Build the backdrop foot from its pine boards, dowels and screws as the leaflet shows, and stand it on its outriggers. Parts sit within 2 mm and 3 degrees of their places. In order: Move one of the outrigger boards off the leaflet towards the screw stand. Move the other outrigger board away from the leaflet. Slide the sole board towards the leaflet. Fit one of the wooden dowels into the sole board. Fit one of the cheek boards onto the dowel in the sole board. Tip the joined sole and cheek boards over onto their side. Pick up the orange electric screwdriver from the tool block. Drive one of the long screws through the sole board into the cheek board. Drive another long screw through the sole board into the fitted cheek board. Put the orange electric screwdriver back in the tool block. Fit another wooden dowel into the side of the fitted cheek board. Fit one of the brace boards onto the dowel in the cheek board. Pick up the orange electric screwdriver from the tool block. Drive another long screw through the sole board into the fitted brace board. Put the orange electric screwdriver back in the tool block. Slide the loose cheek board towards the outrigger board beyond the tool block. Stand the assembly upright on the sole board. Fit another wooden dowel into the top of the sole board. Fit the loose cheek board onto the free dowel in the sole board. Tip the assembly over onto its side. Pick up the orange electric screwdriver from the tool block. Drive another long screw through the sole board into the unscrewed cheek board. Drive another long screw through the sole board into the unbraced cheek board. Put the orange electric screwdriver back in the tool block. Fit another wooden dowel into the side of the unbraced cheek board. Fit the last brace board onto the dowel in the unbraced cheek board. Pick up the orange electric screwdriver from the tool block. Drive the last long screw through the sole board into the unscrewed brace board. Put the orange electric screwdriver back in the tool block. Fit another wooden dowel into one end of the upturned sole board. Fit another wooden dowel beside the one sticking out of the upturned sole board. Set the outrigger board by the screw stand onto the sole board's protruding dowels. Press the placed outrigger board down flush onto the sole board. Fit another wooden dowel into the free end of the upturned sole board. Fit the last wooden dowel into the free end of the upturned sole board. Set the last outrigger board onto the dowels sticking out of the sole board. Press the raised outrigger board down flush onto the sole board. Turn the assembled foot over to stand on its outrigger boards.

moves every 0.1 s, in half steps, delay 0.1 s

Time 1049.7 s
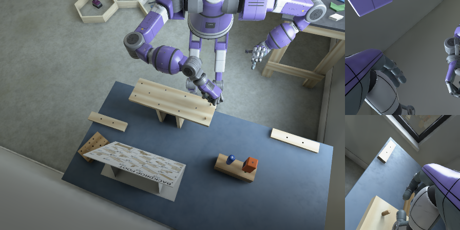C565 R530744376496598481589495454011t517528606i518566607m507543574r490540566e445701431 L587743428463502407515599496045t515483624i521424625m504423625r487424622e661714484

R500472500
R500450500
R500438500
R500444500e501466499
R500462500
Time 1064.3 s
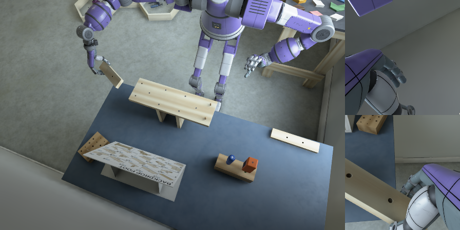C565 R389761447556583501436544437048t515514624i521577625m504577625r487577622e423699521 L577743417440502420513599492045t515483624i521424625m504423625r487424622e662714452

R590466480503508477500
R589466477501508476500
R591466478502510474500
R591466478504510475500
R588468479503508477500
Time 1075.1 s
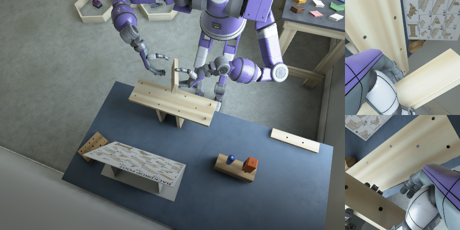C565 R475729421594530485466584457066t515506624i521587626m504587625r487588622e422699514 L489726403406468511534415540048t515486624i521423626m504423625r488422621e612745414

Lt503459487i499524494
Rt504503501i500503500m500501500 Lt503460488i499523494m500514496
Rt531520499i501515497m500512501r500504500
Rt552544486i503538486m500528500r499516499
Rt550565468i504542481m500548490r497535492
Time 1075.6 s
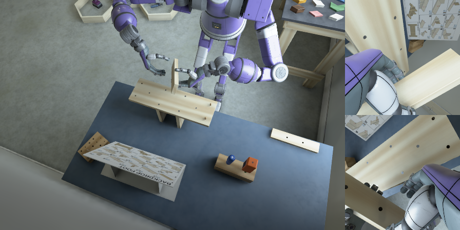C565 R475729421594531485466584457066t524511626i521592625m504590626r487589622e421699514 L489726403406468511534415540048t515486624i521424626m504423625r487423621e612745414

Rt517573455i504535478m501547481r496548478
Rt488558462i503520484m501534479r496536479
Rt482533477i502511490
Rt490512492i500498502m500505496
Rt498497505i498461520m500475516r501492507
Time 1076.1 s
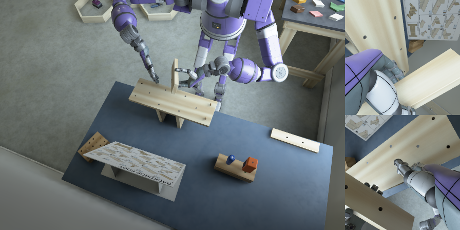C565 R475729421594531485466584457030t559602575i527643598m505651605r482642600e422699514 L489726403406468511534415540048t515486624i521424626m504423625r487423621e612745414

Rt499483517i495414507m500420517r503446521
Rt489472523i495410464m501395477r507404496
Rt476470519i497444446m501422441r507410454
Rt480480511r510452442
Rr502491461
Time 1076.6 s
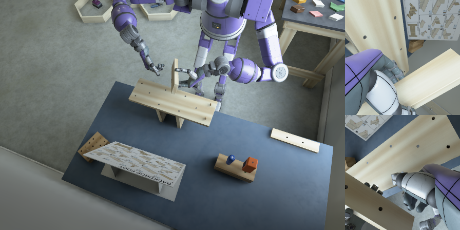C565 R475729421594531485466584457000t542573600i521542571m506540578r492539583e422699514 L489726403406468511534415540048t515486624i521424626m504423625r487423621e612745414

Rt497495501i500500496m500500494r499500490
Rt498497500m500501498r499501495
Rt505511490 Lt502466491i499519496m500512497r500504500
Rt504516485 Lt502471493i499517496m500511497
Rt502515486 Lt502474495i499515497m500510498r500503500
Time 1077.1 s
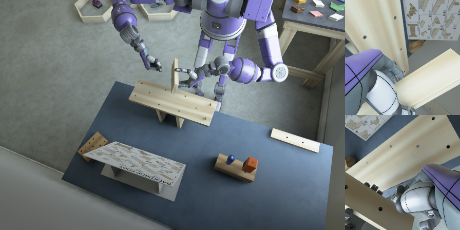C565 R475729421594531485466584457000t538572598i521542564m506541564r490538559e422699514 L489726403406468511534415540048t515486624i521423626m504423626r487422622e612745414

Lt501476496i500514498m500509498
Rt498505494
Lt501474495i500514497
Lt502469493i499517496m501511497r500504499
Lt502462490i499521495m501513497r500505499
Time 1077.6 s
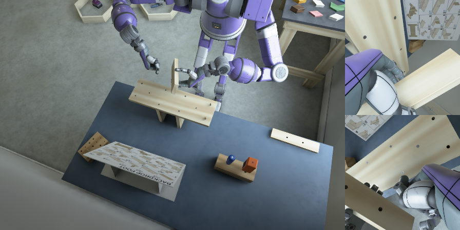C565 R475729421594531485466584457000t539580588i521544563m506541564r490538559e422699514 L489726403406468511534415540048t515487624i521423626m504423626r487423622e612745414

Lt503457487i499524494m501514496r501506499
Lt503456486
Li500525494m500514496
Lt503458487i500524494
Lt502462489i500522495m500513497r500505499
R498500499499500502500 L505494498503498499500t501468492i499518496m501511497r500504500
R496500498498496504500 L514486494510494498500t501472494i499516497m501510498
R492502498496492507500 L530474486521486500500t501474495i499515497m500509498r500503500
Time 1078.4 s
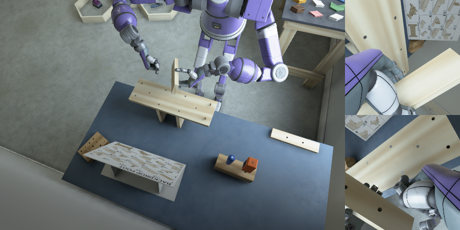C565 R475729421594531485466583457000t539580588i521544563m506541564r490538559e422698514 L489726403406468511534414539048t515486624i521423625m504423626r488423622e612745414

R487504495493488512500 L547456480532476499500t500476496i500514498e516492500
R483506493489482517500 L558446476541470499500t500477496e515484492
R479508493487478520500 L561440474544468498500t501473494i500515497r500504499
R476510494486476522500 L560440473544468498500t502466492i500519496m501511497r500505499
R476510494486476522500 L560438473544468498500t502460488i500523494m501514496r500506499
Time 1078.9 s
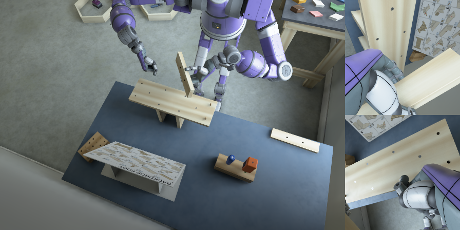C565 R470731420590544497462573444000t539580588i521544563m506541564r490538559e421699510 L504712396407472476525404514048t515487624i521423626m504423626r487423622e615740411

R479510493486476522500 L561436471546468499500t503457487i499524494m501515496
R479508493486476522500 L561438471546468499500t503457486
R477508492486476522500 L553446474544466498500
R477508492485476524500 L543458475544466498500t502461488i500522494m500513496
R479508493486476522500e499490493 L533474477546468499500t501465491i500520496m500512497r501505499
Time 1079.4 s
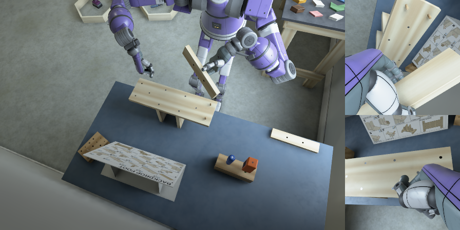C565 R464734419579561509463558427000t539580588i521544563m506541564r490538559e421699507 L519699387419489443524404484047t515486624i520423626m504423626r487423622e613729404

R478508495486476522500e500490496 L527486478546468499500t500470493i500518496m500511497r501504499
R478508495485476524500e499500497 L522490480546466499500t500474494i500515497m500510497e482458479
R478510495485474524500 L519492481547466498500t500477496i500514498m501509498r500503500e497446480
R478510495486474522500 L520494479547466498500t499478496i500512498m501508498e510440485
R478510495484476521500 L523492478544466498500t500474495i500514497m500509498e515442490
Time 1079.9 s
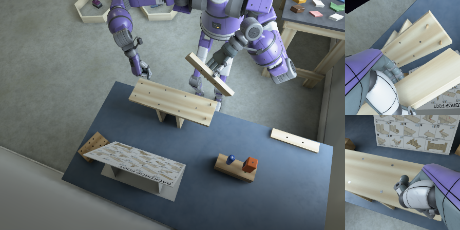C565 R456738418558580516473538411000t539580588i521544563m506541564r490538559e421698506 L528696380443524422534420450048t515487624i521424626m504423626r487423622e609713397

R480512496484476521500 L522494480544468498500t501467492i499517496m500511497r500504499e517448493
R478510495485476524500 L521494477546468499500t502459488i499522494m500513496r500506499e518448496
R478508495486478522500 L521494477544468498500t502457487i499524494m500514496e513456498
R480510496486476522500 L521494477544468498500t502456486e505458498
R480510496486476522500 L519496476544468498500m501514496r501506499e501464498
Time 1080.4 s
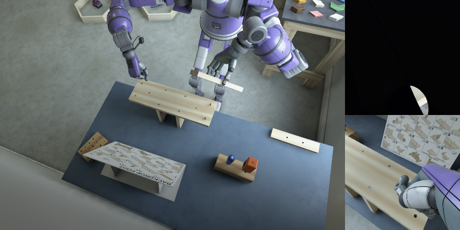C565 R450741416539591516487522403000t539580588i521544563m506541564r490538559e421699506 L534696375466556424549442435048t515487624i521424625m504424625r487423622e612702396

R480510496486476522500 L518500475546468499500t502459487i500523494e495478497
R479510498486476522500 L507518479544468498500t501463490i500521495m501512497r501505499
R479510498486476522500 L491544486544468498500t501466492i500519496m500511497
R480512496486476522500 L480566491544466498500t500469493i500517496m500510497r500504499
R481514497487478520500 L472582494544466498500t500472494i500515497
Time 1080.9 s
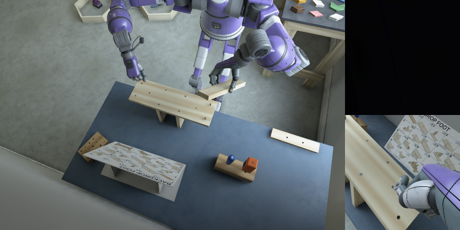C565 R443744415515598509507508401000t539580588i521544563m506541564r490538559e421699508 L538701370488584448569470434048t515487624i521424625m504424625r488423622e610698395

R483518498489482517500 L466592496544468498500t500474495i500514498m500509498r500503500
R488522498491486513500 L465592497543468500500t500475495i499513498m500508498
R493526501494490508500 L468590497541470499500t500470494i499515497m500509498
R497530501 L471588496537472499500t501466492i499518496m501511497r500505499
R500530500 L477580497530478500500t501462490i500521495m501513497
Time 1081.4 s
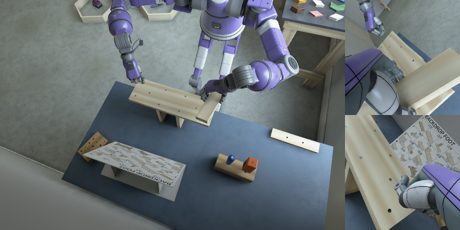C565 R438749414500600501522501402000t539580588i521544563m506541564r490538559e421700511 L529726370500599486587493451048t515487624i521424626m504423625r487423622e604710395

R500528500500500500500 L488564498518488500500t502460489i500522495m501513496r501506499
R500520500 L496548500507494499500
R500514500 L500530500t502461489
L500514500t501462490i499520495m500512497r500505499
R500502500 L500506500t501464491i499519496m500511497
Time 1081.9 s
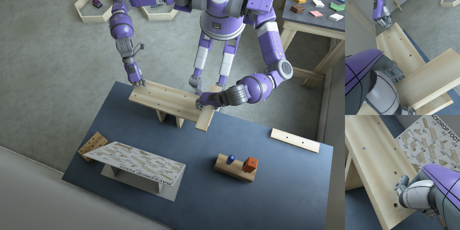C565 R438756414500600501522501403000t539580588i521544563m506541564r490538559e422702510 L526743370502600502592499461048t515487624i521424625m505424625r488423622e603718397

Lt501466492i499518496
Lt501467492i500517496m500510497r500504499
Lt501468493
R500502500 L500500500t501469493i500516497
R500506500 L500502500
R498512499 L500508500
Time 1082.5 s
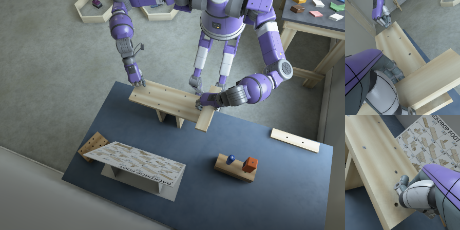C565 R438757414500600501522501403000t539580588i521544563m506541564r490538559e422702510 L526743370502600501592499461048t515487624i521424625m504424625r487424621e603719397

R498518499 L500512500
R498518499 L499512497t501467492i499517496
R498514499 L499510497
R498508499
L500502500
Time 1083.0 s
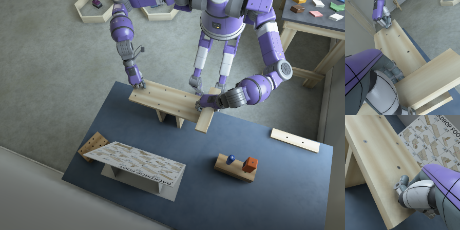C565 R438761414500600501522501403000t539580588i521544563m506541564r490538559e422703510 L526746370502600501592499461048t515487624i520424625m504424625r487424621e603720397

hold
Lt501466492
hold
E508500
E530500
E562501
E595502
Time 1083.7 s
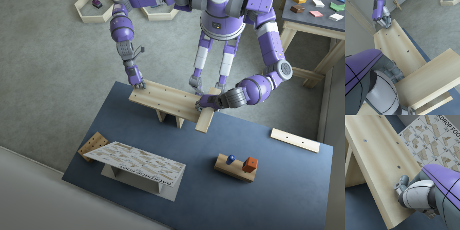C565 R438761414500600501522501403000t539580588i521544563m506541564r490538559e422703510 L526747370502600501592499461048t515487624i520424625m504424625r487424621e603720397

E619502
E631502
E628502
E610502
E580502
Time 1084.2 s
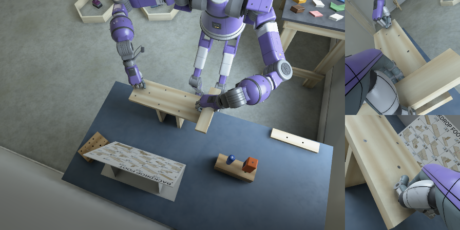C565 R438761414500600501522501403000t539580588i521544563m506541564r490538559e422703510 L526747370502600501592499461048t515487624i520424625m504424625r487424621e603720397

hold
hold
hold
hold
hold
hold
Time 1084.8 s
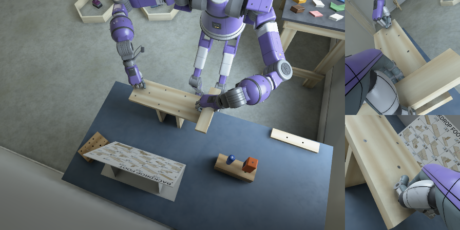C565 R438761414500600501522501403000t539580588i521544563m506541564r490538559e422703510 L526746370502600501592499461048t515487624i520424625m504424625r487424621e603720397

hold
L500498502
L501498504
L501498504
L501498504498500498500
L501498504
L500498502
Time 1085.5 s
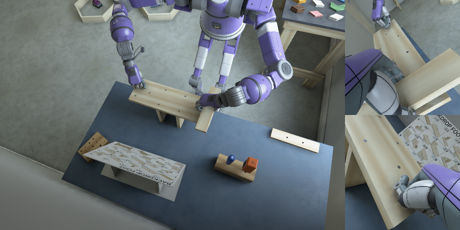C565 R438761414500600501522501403000t539580588i521544563m506541564r490538559e422703510 L526746371502600500592498461048t515487624i520424625m504424625r487424621e604720397

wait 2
R502502500 L500500500
R502504502 L500504500500500502500
R500506502 L500508500
L502510498
R500506500t497503496 L500512498
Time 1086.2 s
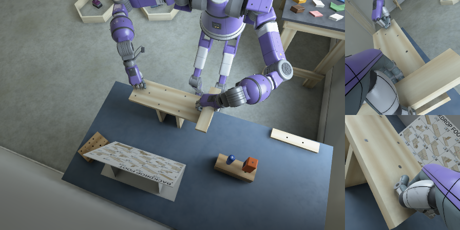C565 R438761414500600500522500403000t539581588i521544563m506541564r490538559e422704510 L526748371502600501592499461048t515487624i520424625m504424625r487424621e604721398

R500510500t497502497 L500514500
R500512500t497502497 L500512500
R500512500502500502500t497502497 L500512500t502465491i500518496m500511497
Lt502464491i500519496
Rt497502497
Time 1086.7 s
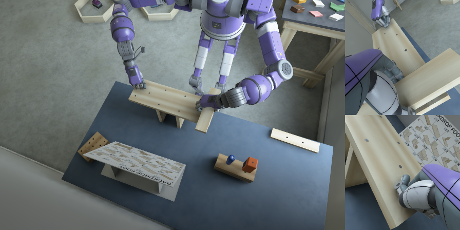C565 R438761414499600500522500403000t538581586i521544563m506541564r490538559e422704510 L526749371501600500592499461048t514487624i521424625m504424625r487424621e604721398

Rt497502497
Rt497502496
Lt501473494i500514497m501508498r500503500
R500504500 Lt500491499i500505499m500503499r500501500
R500498500 L500506498t500501500i500499500m500499500r500499500
Rt500502499 L500502498t500501500i500499500r500499500
L502498500t500501500i500498500m500498500r500498500
Rt500503499 Lt500501500i500498500m500498500r500497500
L500496500t500504500i500495500m500494500r500494500
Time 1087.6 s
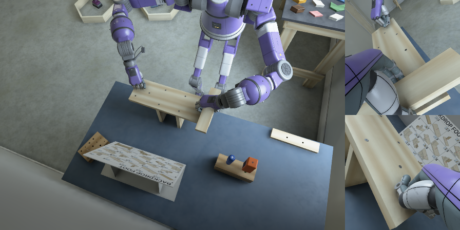C565 R438761414499600501522501403000t538580585i521543563m506541564r490538559e422704510 L526749371502600500592499461053t515490624i521421625m504421625r487422621e604721398

L500488500t500508500i500489500m500489500r500489500
L500478500t500509500i500488500m500488500r500488500
L500462500t500506500
L500448500t501502500
L500438500
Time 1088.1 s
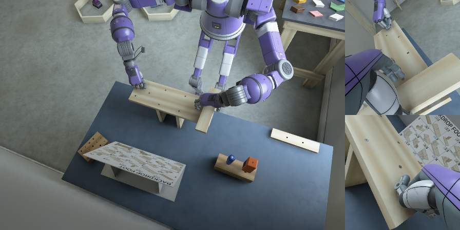C565 R438761414499600501522501403000t538580586i521544563m506541564r490538559e422704510 L526742371501600500592499461075t514499624i521409625m504408625r487408621e603717396

L500442500
L498456500
L500472500
L500486500
hold
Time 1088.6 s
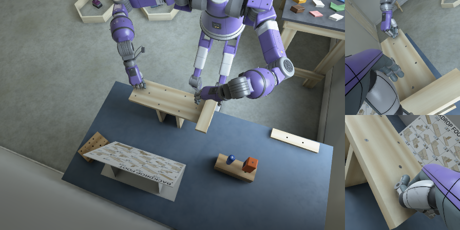C565 R438761414499600501522501403000t538580586i521544563m506541564r490538559e422704510 L526730371502600500592499461076t515499624i521408625m504408625r487408621e602712395

hold
hold
Lt504497501i500497500
Lt529482500i501488498m500490501r500496500
Lt552455488i503468488m500470497r499487498
Lt551432469i505458478m501456489r497466491
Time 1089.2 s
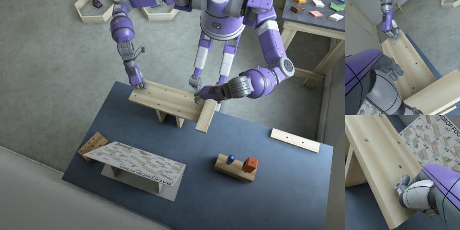C565 R438761414499600501522501403000t538580586i521544563m506541564r490538559e422704510 L526730371502600500592499461073t533489626i521400624m504402626r487405621e601712395

Lt520423455i505464476m501454479r496460483
Lt491439460i503481484m501473484r497469483
Lt481465477i501492491m500485488
Lt488487491i500504503m500496497
Lt498504506i498538520m500524516r500509507
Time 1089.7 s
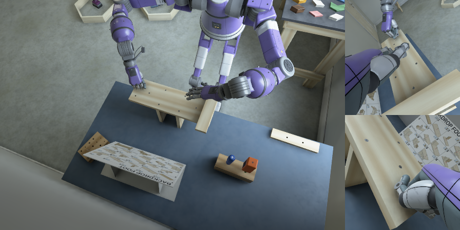C565 R438761414499600501522501403000t538580586i521544563m506541564r490538559e422704510 L526730371502600500592499461029t559398575i527359599m504348604r483361603e602712395

Lt498517516i495585508m500581517r503554518
Lt489527523i495591465m501606477r506595492
Lt478529519i497557446m501578441r507586451
Lt479517511r503546443
Lt488511504
